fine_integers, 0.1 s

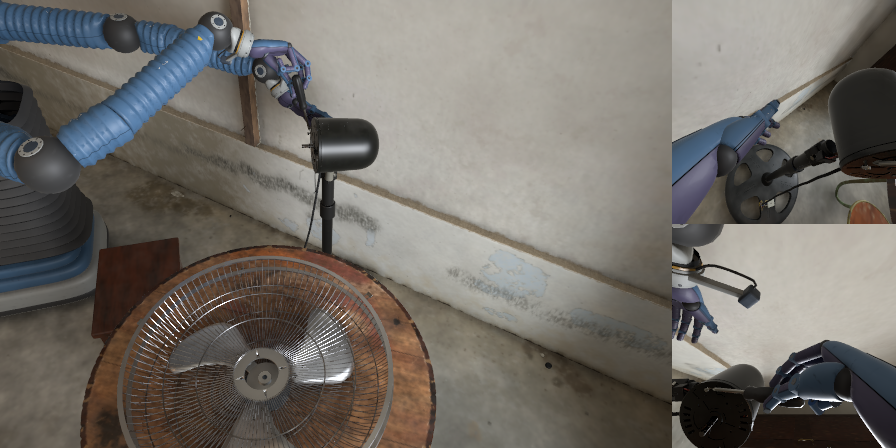R 1010 -415 965, 43 -54 -73, 90 32 29, 16, tips 15 27 144, 24 55 142, 7 61 142, -9 36 58. L 1046 -358 763, -11 -87 -49, -88 -15 45, 5, tips 62 -120 84, 26 -137 132, -5 -143 138, -21 -132 135. Camera 765 -1476 1616, 23 65 -73, 96 -29 5
101023,-41486,96527,14810,18807,-2254,1607,1487,2720,14429,2356,5523,14189,666,6131,14249,-893,3601,5778,104606,-35778,76279,17892,-11566,5443,488,6192,-12002,8367,2637,-13653,13242,-533,-14327,13803,-2064,-13217,13518

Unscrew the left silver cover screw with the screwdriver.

100765,-41421,97884,14808,18801,-2263,108,1656,5236,14210,2214,4835,13948,568,4239,13259,-892,3607,5779,104609,-35750,76295,17893,-11567,5446,508,6155,-12075,8355,2634,-13657,13238,-493,-14287,13849,-2084,-13279,13545
